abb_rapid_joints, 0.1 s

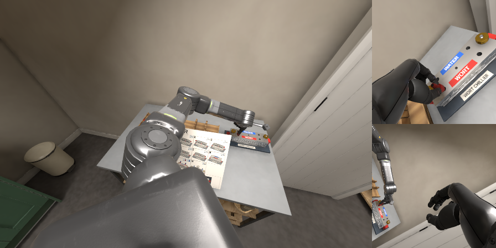R joints 100 43 -69 95 -53 46 133, 481 -29 582, 38 55 -74, -9 82 56, 14, tips 15 32 124, 24 61 126, 6 62 125, -10 40 66, -21 39 60. L joints 66 56 -88 81 38 -62 83, 548 437 109, -1 5 -100, -77 -64 -2, 0, tips 17 -37 124, 18 -58 126, 6 -45 63, -10 -43 56, -22 -42 51. Torso joints 366. Base. Head 67 44. Camera 26 77 702, 27 66 -70, 92 -39 0
T_ROB_R: MoveAbsJ [100.0,43.5,-69.3,94.9,-52.6,45.6,132.7], vmax, fine, tool0;
T_ROB_R: g_MoveTo 13.8;
T_ROB_R: Set_thumb [15.3,32.4,124.4];
T_ROB_R: Set_index [24.2,60.9,125.8];
T_ROB_R: Set_middle [6.2,61.5,125.0];
T_ROB_R: Set_ring [-9.9,40.5,65.9];
T_ROB_R: Set_little [-21.0,38.8,59.8];
T_ROB_L: MoveAbsJ [66.4,55.6,-87.8,80.7,38.1,-62.5,82.9], vmax, fine, tool0;
T_ROB_L: g_MoveTo 0.0;
T_ROB_L: Set_thumb [17.1,-36.5,124.3];
T_ROB_L: Set_index [18.2,-57.8,125.5];
T_ROB_L: Set_middle [6.3,-44.9,62.7];
T_ROB_L: Set_ring [-10.1,-43.2,55.6];
T_ROB_L: Set_little [-21.9,-41.6,50.9];
Set_torso [366.4];
Set_base [0.0,0.0,0.0];
Set_head [67.1,44.4];

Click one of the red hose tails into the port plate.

T_ROB_R: Set_thumb [15.3,32.5,124.4];
T_ROB_R: Set_ring [-10.0,40.7,66.1];
T_ROB_R: Set_little [-20.7,38.8,59.8];
T_ROB_L: MoveAbsJ [66.0,55.2,-87.8,80.1,37.9,-62.1,83.0], vmax, fine, tool0;
T_ROB_L: Set_thumb [18.2,-52.7,118.4];
T_ROB_L: Set_index [18.8,-41.6,119.4];
T_ROB_L: Set_middle [6.3,-45.0,62.7];
T_ROB_L: Set_ring [-10.2,-43.5,55.3];
T_ROB_L: Set_little [-21.3,-41.0,51.0];
